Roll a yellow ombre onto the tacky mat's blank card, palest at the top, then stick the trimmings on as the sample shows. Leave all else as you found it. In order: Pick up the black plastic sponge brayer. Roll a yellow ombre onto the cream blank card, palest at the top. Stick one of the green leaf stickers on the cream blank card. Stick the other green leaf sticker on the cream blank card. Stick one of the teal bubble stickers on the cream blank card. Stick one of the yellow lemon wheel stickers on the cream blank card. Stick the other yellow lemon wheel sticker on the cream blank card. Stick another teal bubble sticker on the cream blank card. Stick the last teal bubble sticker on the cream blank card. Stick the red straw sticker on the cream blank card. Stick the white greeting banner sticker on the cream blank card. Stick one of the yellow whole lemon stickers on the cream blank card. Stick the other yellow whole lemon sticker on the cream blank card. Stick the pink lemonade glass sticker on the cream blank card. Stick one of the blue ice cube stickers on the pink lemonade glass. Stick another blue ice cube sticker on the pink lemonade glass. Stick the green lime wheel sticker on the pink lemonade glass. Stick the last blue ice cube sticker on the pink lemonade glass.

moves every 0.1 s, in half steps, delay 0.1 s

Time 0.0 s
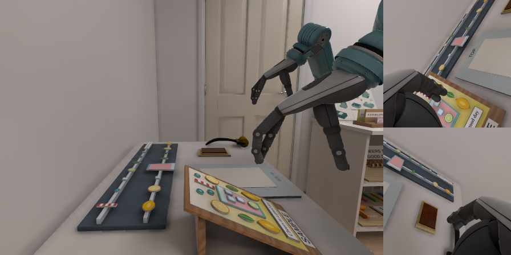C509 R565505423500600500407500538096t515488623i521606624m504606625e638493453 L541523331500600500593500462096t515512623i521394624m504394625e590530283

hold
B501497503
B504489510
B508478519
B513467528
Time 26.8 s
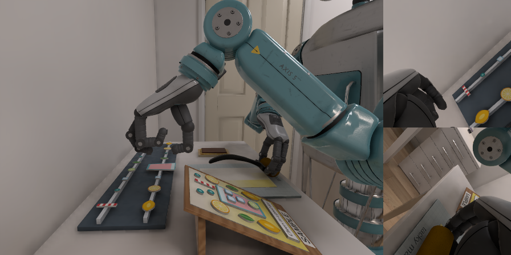C509 R548546381475597499503500400055t515507624i520577625m504577625e568527470 L485524335500600500600500503018t517477606i517430608m506456574e565518320

hold
hold
R500508500
R493514500
R462512497
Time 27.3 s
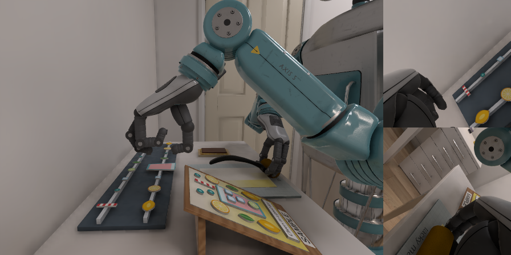C509 R547547381475597499503500400055t515507624i520577625m504577625e569527470 L485524335500600499600500503018t517477606i517430608m506456574e565518320

R428504496
R408502496t504537494i500478495
R405500496
R414496498
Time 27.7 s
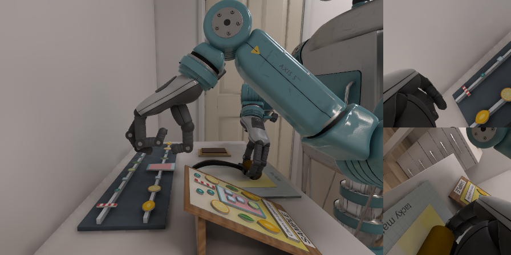C509 R531547380476597499503500400055t515507624i521576625m504577625e562523468 L485524335500600499600500503018t517477606i517430608m506456574e565518320

R436492499
R499496502
R563504503
R590508503
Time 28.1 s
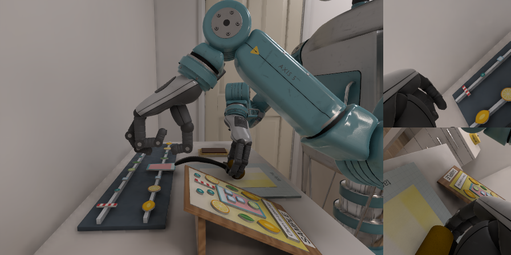C509 R529547381475597499503500400055t516507625i521576625m504577625e561522468 L485524335500600500600500503018t517477606i517430608m506456574e565518320

R584504501
R576504502
R563504503
R507504500
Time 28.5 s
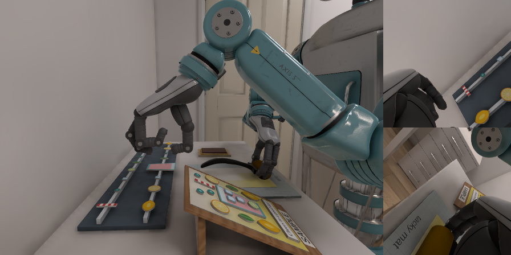C509 R545547381475597499503500400055t516507625i521576625m504577625e568527470 L485524335500600500600500503018t517477606i517430608m506456574e565518320

R442504497
R405504496
R400502497500500500500
R402502497
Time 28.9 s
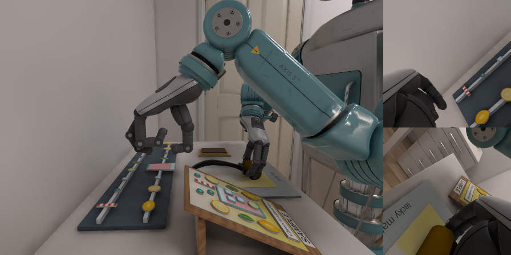C509 R531547380475597499503500400055t516507625i521576625m504577625e561522469 L485524335500600499600500503018t517477606i517430608m506456574e565518320

R404502498
R411496498
R431492498
R500496500
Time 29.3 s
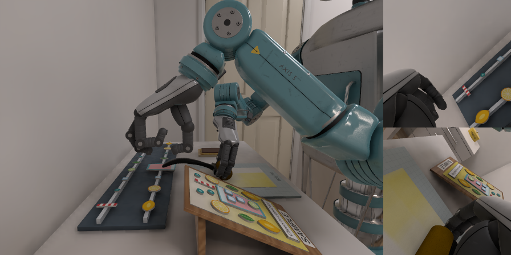C509 R513547380476597499503500400055t516507625i521576625m504577625e555517465 L485524335500600499600500503018t517477606i517430608m506456574e565518320

R572504501
R612508504
R618504504e551540519
R618504504
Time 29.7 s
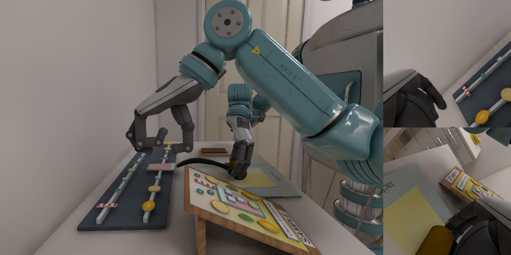C509 R532547380475597499503500400055t516507625i521576625m504577625e562523469 L485524335500600500600500503018t517477606i517430608m506456574e565518320

R602504504
R524504501
R437504497
R388504496t501537493
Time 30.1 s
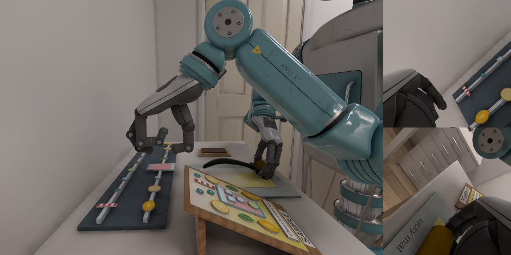C509 R539547381475597499503500400055t516507625i521576625m504577625e565525469 L485524335500600499600500503018t517477606i517430608m506456574e565518320

R380502497
R382502496
R382502496
R387502497
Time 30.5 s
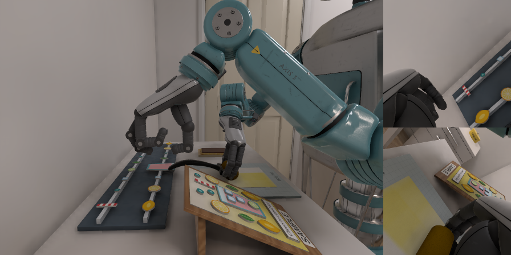C509 R515547380475597499503500400055t515507625i521576625m504577625e555517465 L485524335500600499600500503018t517477606i517430608m506456574e565518320

R396498499
R428486499
R462474504
R490470517
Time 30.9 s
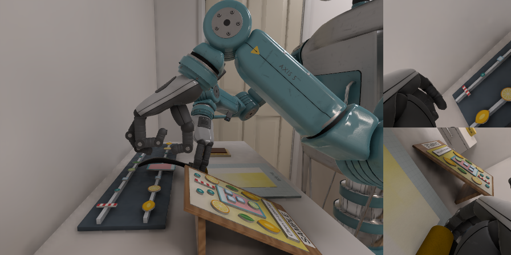C509 R500545380476597499503500400055t515507625i521576625m504577625e549511460 L485524335500600499600500503018t517477606i517430608m506456574e565518320

R500476537
R505484564500502500500
R508490586
R509496597500502500500
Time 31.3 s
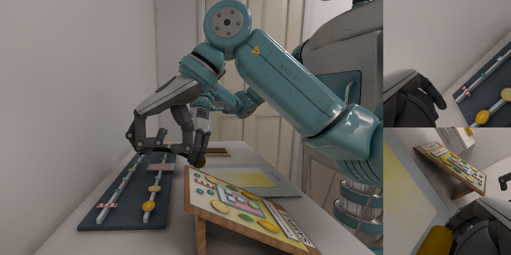C509 R500541392475597499502500400055t515507625i521576625m504577625e551511471 L485524335500600500600500503018t517477606i517430608m506456574e565518320

R509498597500502500500
R509500597500502500500
R508500596
R508500596500502500500
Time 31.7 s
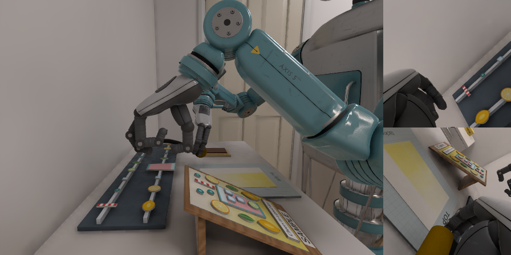C509 R502541412475597499501499400055t515507625i521576625m504577625e557512487 L485524335500600500600500503018t517477606i517430608m506456574e565518320

R509502594
R509504592
R508508586503502500500
R507510568
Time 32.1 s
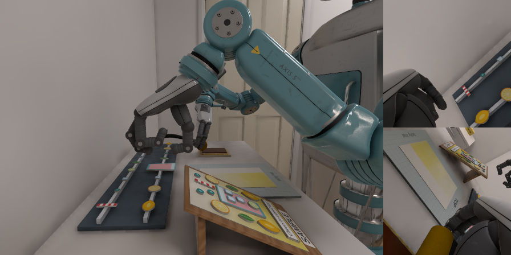C509 R504541431475597500500500400055t515507625i521576625m504577625e565510501 L485524335500600500600500503018t517477606i517430608m506456574e565518320

R505512546
R503516522t503537493m500488497
R510520507
R543514500
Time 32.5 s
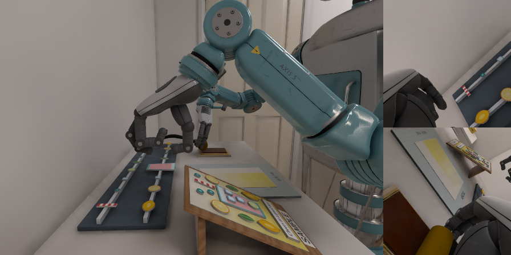C509 R505545438475597500499500400055t515507625i521576625m504577625e569510505 L485524335500600500600500503018t517477606i517430608m506456574e565518320

R578506499
R598504499
R594500498
R548488499
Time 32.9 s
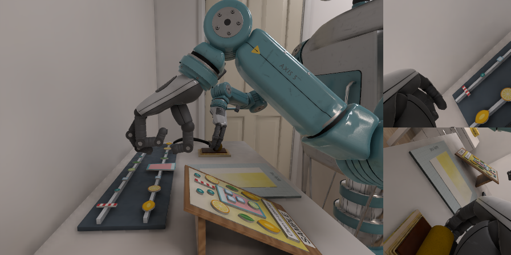C509 R523545438474597501499500400055t515507625i521576625m504577625e580509513 L485524335500600500600500503018t517477606i517430608m506456574e565518320

R496476499
R446480499
R418492499498500499500
R412504501
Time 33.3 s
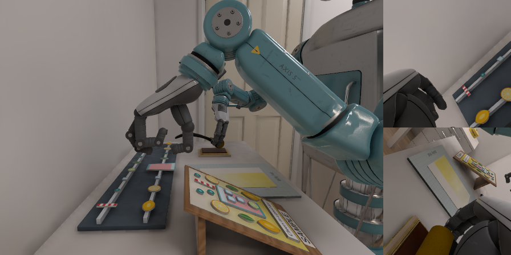C509 R515542437475597500499500400055t515507625i521576625m504577625e574509510 L485524335500600499600500503018t517477606i517430608m506456574e565518320

R424510501
R457518500
R493518500
R542512501
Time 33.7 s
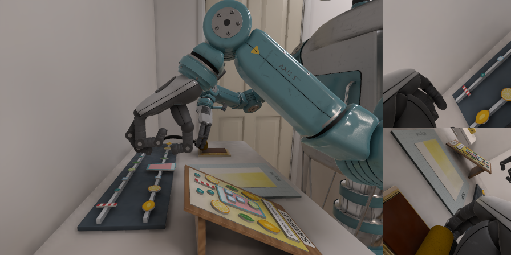C509 R505545437475597500499500400055t515507625i521576625m504577625e569509505 L485524335500600499600500503018t517477606i517430608m506456574e565518320

R580506500
R600504500
R597500501
R566490499
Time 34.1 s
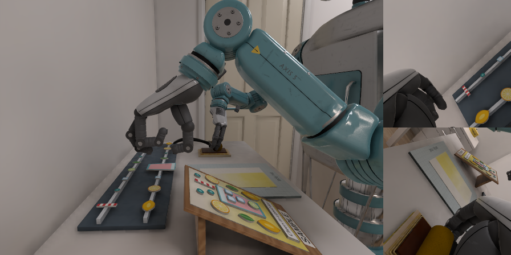C509 R523545437475597500499500400055t515507625i521576625m504577625e580509513 L485524335500600500600500503018t517477606i517430608m506456574e565518320

R531480498
R508484499
hold
R502498501
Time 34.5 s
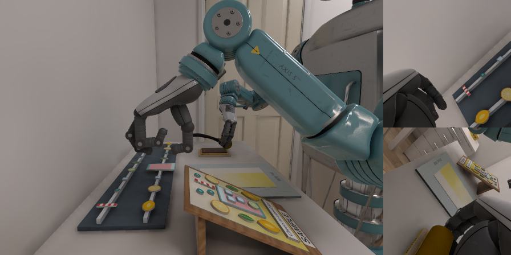C509 R527542437475597500499500400055t515507625i521577625m504577625e581508515 L485524335500600500600500503018t517477606i517430608m506456574e565518320

hold
hold
R506496482
R516494462500498500500
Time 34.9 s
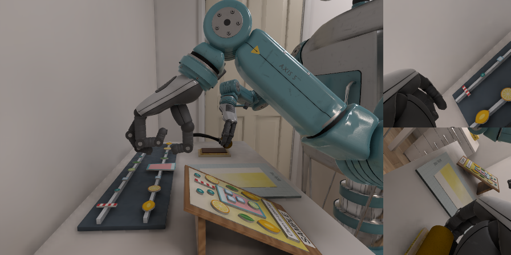C509 R528542436475597500499500400055t515507625i521577625m504577625e581508515 L485524335500600499600500503018t517477606i517430608m506456574e565518320

R528494436e480534460
R539496419e477544445
R541496409500498500500e474546435
R541498409
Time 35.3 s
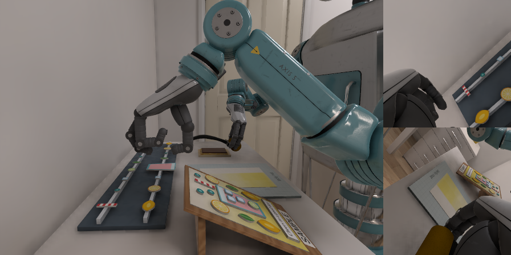C509 R535541421475597500501500400055t515507625i521577625m504577625e576516504 L485524335500600499600500503018t517477606i517430608m506456574e565518320

R540498410500498500500
R542500411
R539508415500498500500
R536516422
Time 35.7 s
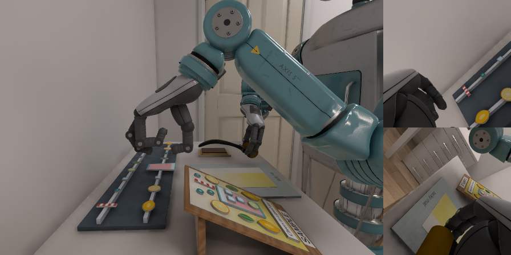C509 R543542402475597500502500400055t515507625i521577625m504577625e571523488 L485524335500600499600500503018t517477606i517430608m506456574e565518320

R527520440500498500500
R519520459
R509522482497498500500
R496522495
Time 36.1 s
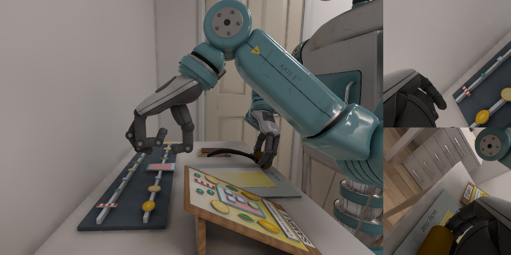C509 R547546393475597499503500400055t515507625i521577625m504577625e572527480 L485524335500600499600500503018t517477606i517430608m506456574e565518320

R464514501
R434504498
R421498498
R436492499
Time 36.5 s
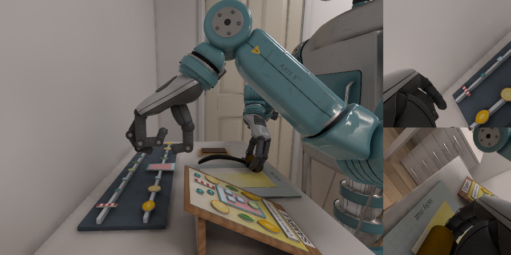C509 R537547392475597499503500400055t515507625i521577625m504577625e568524480 L485524335500600499600500503018t517477606i517430608m506456574e565518320

R487486500
R540484500
R573494503
R576504502
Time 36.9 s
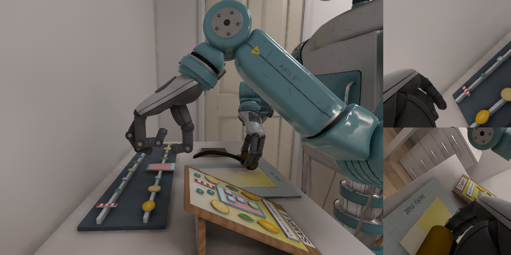C509 R541545393475597499503500400055t515507625i521577625m504577625e569525480 L485524335500600500600500503018t517477606i517430608m506456574e565518320

R550514503
R513518502
R463512500
R427504497e472488487
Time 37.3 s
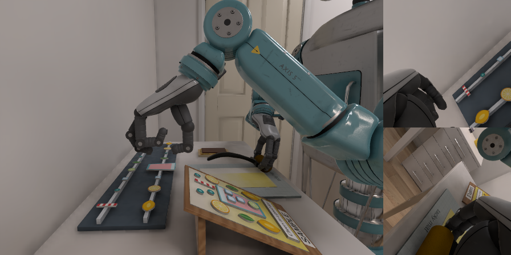C509 R545548393475597499503499400055t515507625i521577625m504577625e571526481 L485524335500600499600500503018t517477606i517430608m506456574e565518320

R407502497
R407502497
R414496498
R434492498
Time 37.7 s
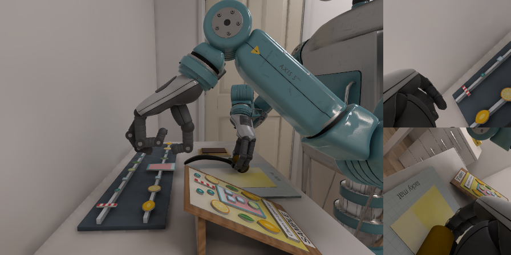C509 R526547392475597499503500400055t515507625i521577625m504577625e564522478 L485524335500600499600500503018t517477606i517430608m506456574e565518320

R498496499
R562504501
R589508505
R585504504
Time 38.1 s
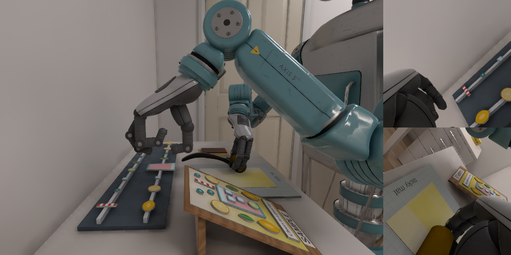C509 R534547392475597499503499400055t515507625i521577625m504577625e567524479 L485524335500600500600500503018t517477606i517430608m506456574e565518320

R576504502
R564504501
R507504500
R444504498
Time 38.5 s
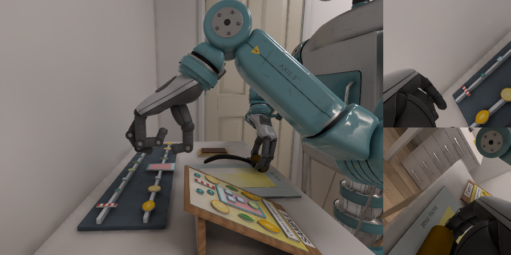C509 R545547393475597499503499400055t515507625i521577625m504577625e571526481 L485524335500600500600500503018t517477606i517430608m506456574e565518320

R405504496
R400502497
R400502497
R401502498
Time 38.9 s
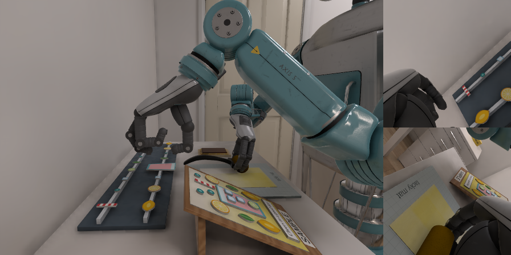C509 R525547392475597499503500400055t515507625i521577625m504577625e563521478 L485524335500600499600500503018t517477606i517430608m506456574e565518320

R411496498
R433492499
R500496500
R572504501
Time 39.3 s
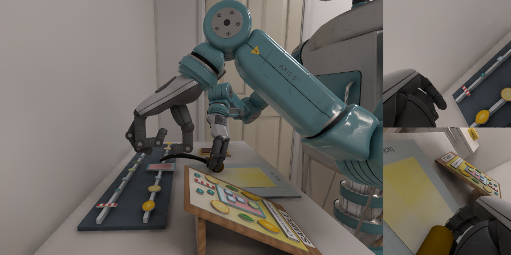C509 R514547392475597499503500400055t515507625i521577625m504577625e558518475 L485524335500600499600500503018t517477606i517430608m506456574e565518320

R612508504e552536524
R616504505
R618504504
R600504503
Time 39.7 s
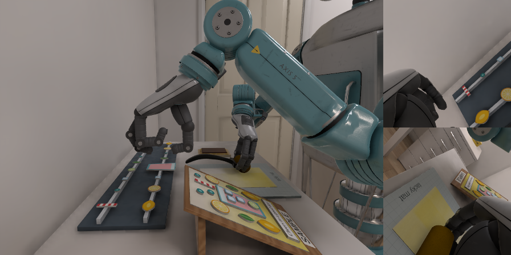C509 R538547393475597499503499400055t515507625i521577625m504577625e569525480 L485524335500600500600500503018t517477606i517430608m506456574e565518320

R524504501501500498500
R437504497
R388504496
R381502495
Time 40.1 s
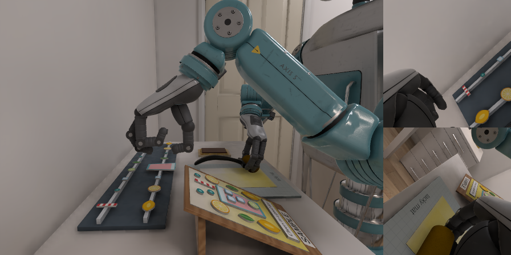C509 R532548392475597499503500400055t515507625i521576625m504577625e566523479 L485524335500600499600500503018t517477606i517430608m506456574e565518320

R382502496
R382502496
R387502497
R397498497
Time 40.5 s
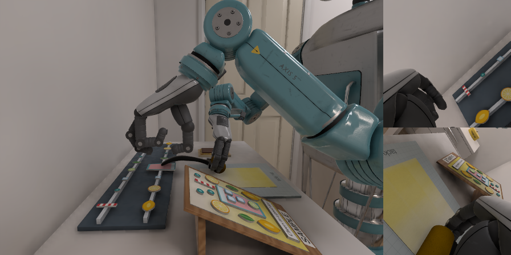C509 R509547391476597499503500400055t515507625i521577625m504577625e556516473 L485524335500600499600500503018t517477606i517430608m506456574e565518320

R430486500
R464476501
R487478500
hold
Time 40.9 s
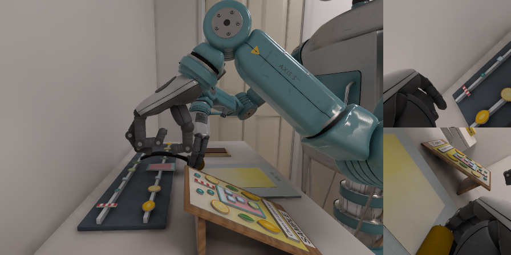C509 R499544391475597499503500400055t515507625i521577625m504577625e551512469 L485524335500600499600500503018t517477606i517430608m506456574e565518320

hold
R498500499
hold
R506496509
R518486526501502498500
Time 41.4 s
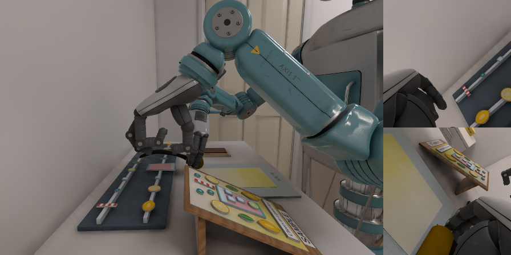C509 R499544392475597499503500400055t515507625i521577625m504577625e551512470 L485524335500600500600500503018t517477606i517430608m506456574e565518320

R533484550501504496500
R549488572499504494500
R558494586500504493500
R563498593502504491500
